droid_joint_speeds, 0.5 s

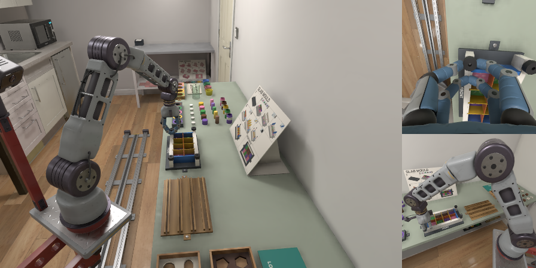R joints -4 30 100 0 51 51, 874 36 65, 0 0 -100, 67 -74 0, 19, tips 16 -16 146, 18 20 146, -18 4 145, -18 -5 145. Torso joints 296. Base. Camera -8 -715 708, 73 47 -50, 54 -84 -1

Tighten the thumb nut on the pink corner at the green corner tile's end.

[-0.01, -0.01, 0.01, 0.00, 0.00, 0.29, 0.96, 0.000, 0.000, 0.000, -0.004, -0.001, 0.001, 0.000, 0.000, 0.000, 0.000, 0.000, 0.000, 0.000, 0.000, 0.000, 0.000]
